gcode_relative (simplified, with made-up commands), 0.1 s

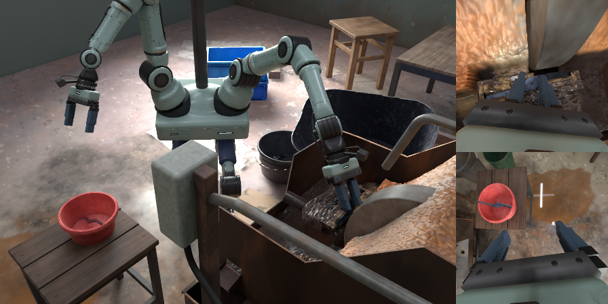R 228 -404 292, 44 -23 -87, -56 -82 -7, 94. L 559 436 213, 56 27 -78, 43 -90 0, 30. Camera 1415 55 1007, -82 3 -58, 4 100 0

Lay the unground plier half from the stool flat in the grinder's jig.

T2 G91 G1 X-3.0 Y-1.6 Z8.3 A0.0 B0.0 C0.0 S29.6
